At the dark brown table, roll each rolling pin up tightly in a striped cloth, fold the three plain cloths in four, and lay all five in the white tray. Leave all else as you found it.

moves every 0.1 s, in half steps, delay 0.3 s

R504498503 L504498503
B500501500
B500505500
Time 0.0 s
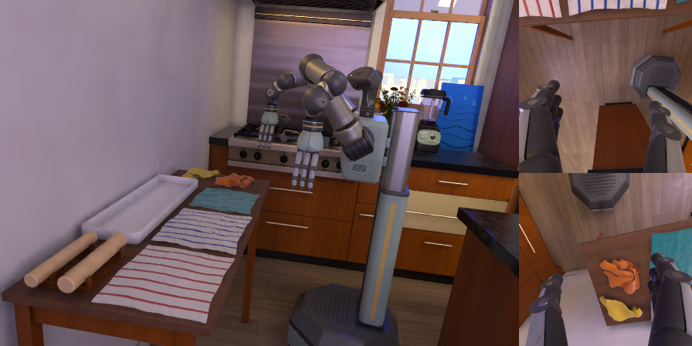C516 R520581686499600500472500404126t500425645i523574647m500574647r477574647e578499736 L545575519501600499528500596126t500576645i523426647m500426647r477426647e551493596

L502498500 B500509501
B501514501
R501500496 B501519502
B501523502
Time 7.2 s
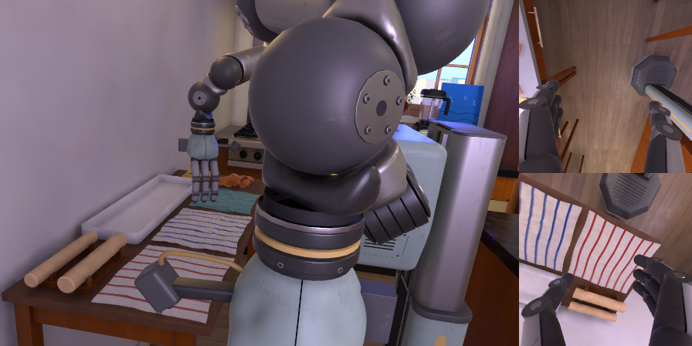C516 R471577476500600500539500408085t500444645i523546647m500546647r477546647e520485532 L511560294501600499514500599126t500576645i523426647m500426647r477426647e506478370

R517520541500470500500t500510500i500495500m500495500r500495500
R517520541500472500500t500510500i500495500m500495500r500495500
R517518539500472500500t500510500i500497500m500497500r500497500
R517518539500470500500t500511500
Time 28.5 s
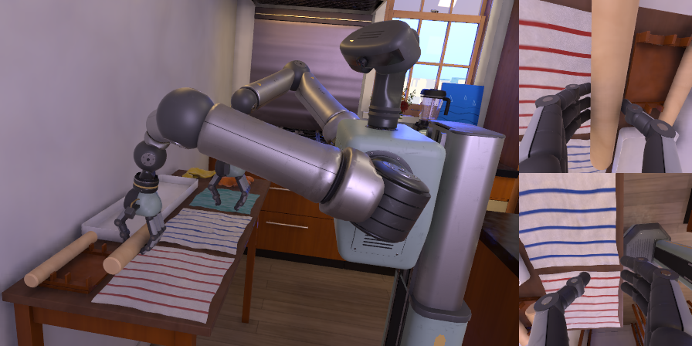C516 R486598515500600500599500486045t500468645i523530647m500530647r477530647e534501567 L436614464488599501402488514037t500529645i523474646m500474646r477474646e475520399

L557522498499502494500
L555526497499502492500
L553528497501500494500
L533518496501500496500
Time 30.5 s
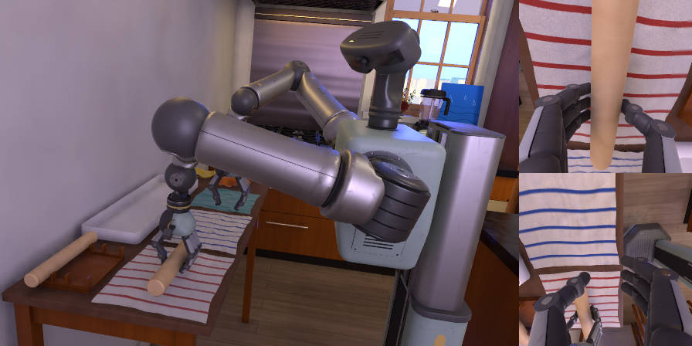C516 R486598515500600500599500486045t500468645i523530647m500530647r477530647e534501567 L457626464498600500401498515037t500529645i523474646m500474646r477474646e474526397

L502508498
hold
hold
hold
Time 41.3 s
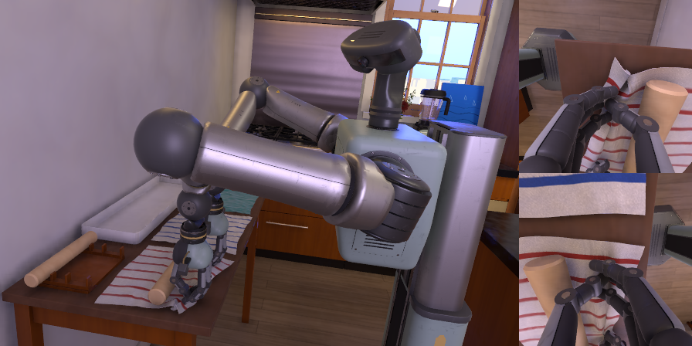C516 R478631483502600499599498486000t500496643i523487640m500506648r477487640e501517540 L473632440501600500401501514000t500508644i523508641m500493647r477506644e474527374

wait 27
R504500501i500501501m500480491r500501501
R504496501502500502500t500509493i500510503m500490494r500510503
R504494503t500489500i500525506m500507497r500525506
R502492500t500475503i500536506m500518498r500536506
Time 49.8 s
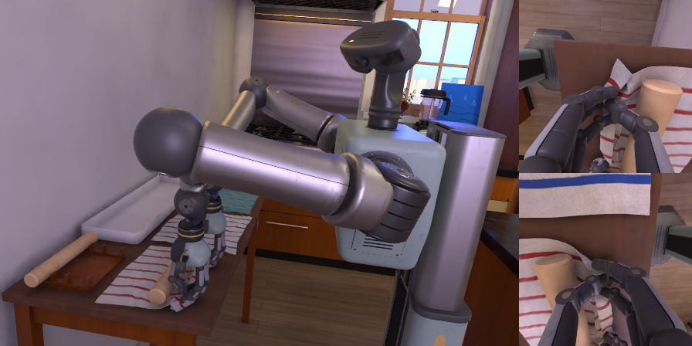C516 R476629483503600499599497486000t500494645i523490640m500510648r477493643e501516540 L471631440503600500401503514000t500507644i523508641m500492647r477511641e474526374

R490484503501500494500e499490490 L488484500499500496500
R488484502501500494500e499490490 L488484502499500494500
R488482500499500496500e499494490 L488484500499500494500
R488484502499500496500 L488484500499500494500
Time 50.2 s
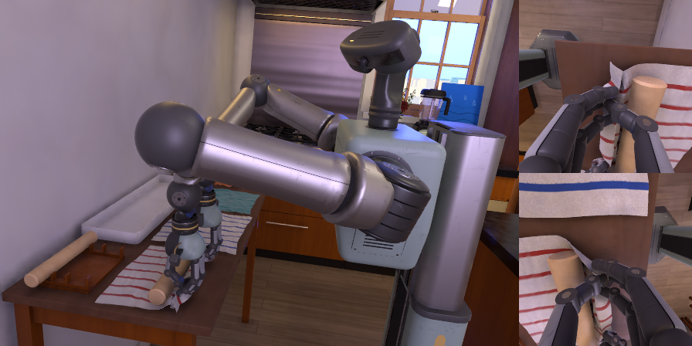C516 R474625483507600498599492486000t500494645i523490640m500510648r477493643e502514539 L468627441507600499401507514000t500507644i523509641m500491648r477511641e474524375

R486486502499500494500 L488486500499500494500
R486488502499500494500 L486488502499500494500
R486488502499500494500 L484488502499500494500
R483488504499500492500 L484488502499500492500
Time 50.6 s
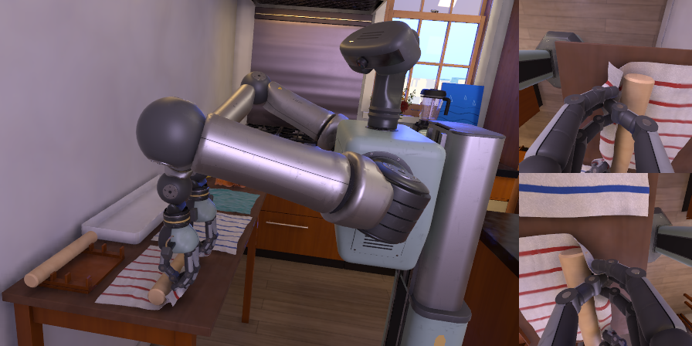C516 R471621484511599498598488486000t500494645i523490640m500510648r477493643e502513538 L465624441511599498402512515000t500507644i523509640m500491648r477511641e475523376

R483490504501500492500 L484490500499498492500
R481492504501500492500 L484492500499498492500e499494524
R482492502499500492500 L484494502497500492500e500488530
R481494504499502492500 L481494504497500492500e502488533
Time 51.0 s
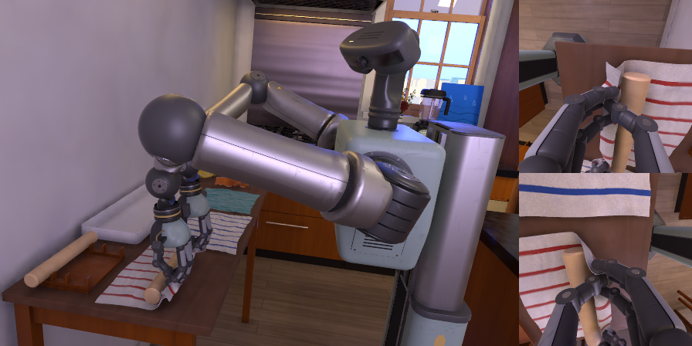C516 R467619485517598497597482486000t500494645i523490640m500510648r477493643e501513535 L462621442517598498403517514000t500506644i523509640m500491648r477511641e474522379

R483496506499502492500 L481496504499500492500e500496530
R483496504499500492500 L482498502499500494500e500498530
R482498502499500494500 L482500500499500494500
R481500504499500494500 L482498500499500494500
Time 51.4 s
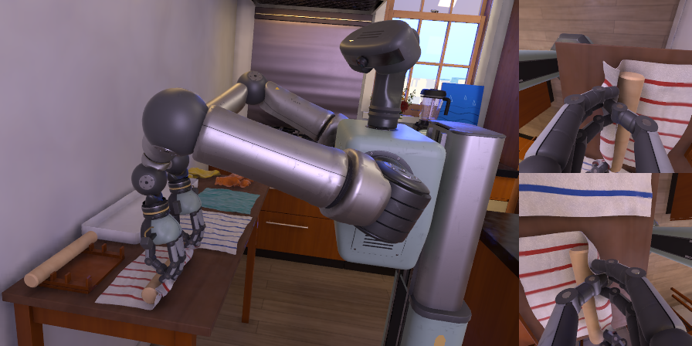C516 R463618485524597497596476486000t500494645i523490640m500510648r477493643e498513530 L457620442524597497404524514000t500506643i523509640m500491648r477510641e475520385

R481500504499500494500 L482498502499500494500
R488498502 L488500502499500494500
R496498501500500498500
hold
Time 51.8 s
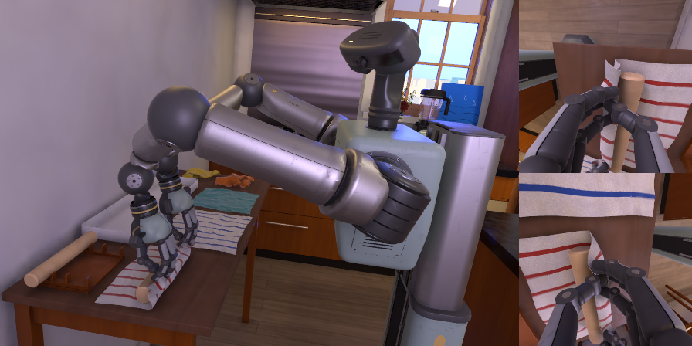C516 R458618486529595495595470487000t500494645i523490640m500510648r477493643e496515525 L453620443529596496405529514000t500506643i523509640m500491648r477510641e475520391

hold
L502498498
hold
hold
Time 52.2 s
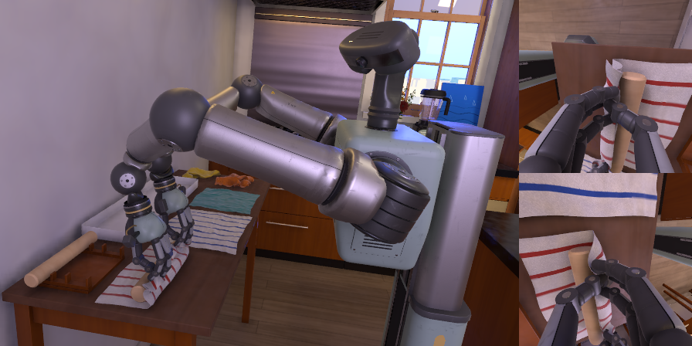C516 R457618486531595495594469487000t500494645i523490640m500510648r477493643e496515524 L452620443531595496406531514000t500506643i523509640m500491648r477510641e475521392

hold
hold
R496498501 L494500499
R486500502 L486500502
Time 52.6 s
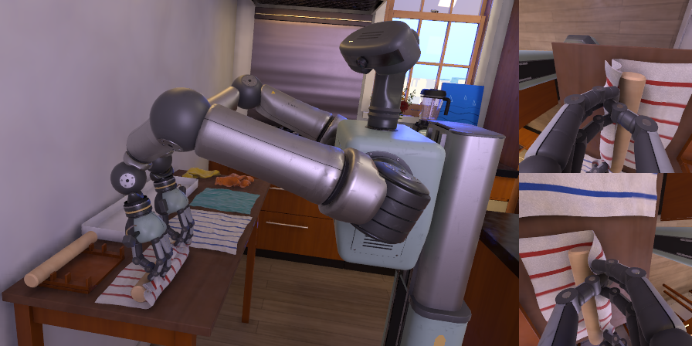C516 R457618486531595495594469487000t500494645i523490640m500510648r477493643e496515524 L451620443531595496406531514000t500506643i523509640m500491648r477510641e475521392

R481500504 L482500502
R481500504 L482500502
R483500504e490520485 L484500502
R484500502e490522485 L484500502
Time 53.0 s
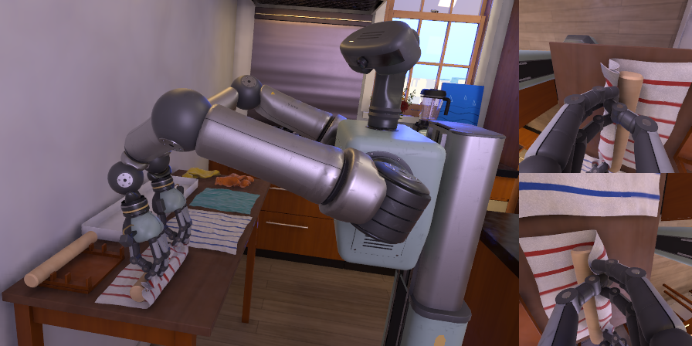C516 R454618486531595495594469487000t500494645i523490640m500510648r477493643e495516521 L448620444531595496406531514000t500506643i523509640m500491648r477510641e475521395

R483500504 L482502502
R483500504 L484502502
R484500502 L484502500
R484500502 L484504500
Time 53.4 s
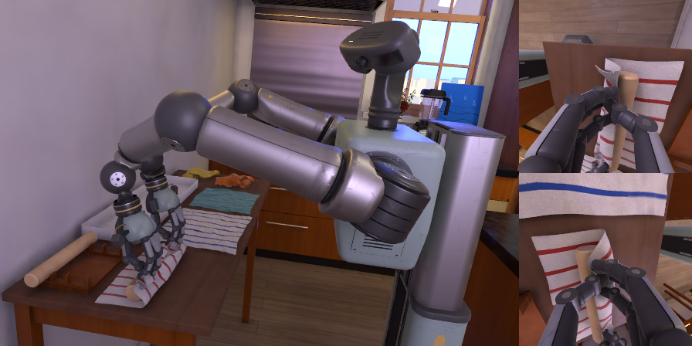C516 R450618487531595495594469487000t500494645i523490640m500510648r477493643e493519518 L444620444531595496406531514000t500506643i523509640m500491648r477510641e475522399

R481502504 L484504500
R483502504 L484504500
R492500503 L492504499
hold
